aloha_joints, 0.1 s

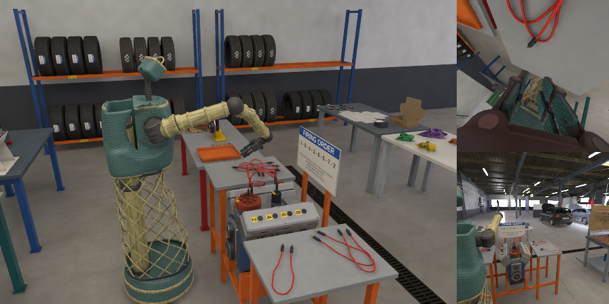R joints 110 11 32 77 -1 -78 21, 724 -8 173, -66 38 -64, -23 -92 -31, 28. Torso joints 827. Base. Camera -27 -2282 1128, 25 90 -37, 96 -27 -1
[1.923, 0.194, 0.551, 1.336, -0.017, -1.359, 0.370, 0.25, 0.827, 0.000, 0.000, 0.000]

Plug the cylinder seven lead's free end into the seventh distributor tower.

[1.868, 0.133, 0.543, 1.314, 0.095, -1.370, 0.536, 0.25, 0.827, 0.000, 0.000, 0.000]
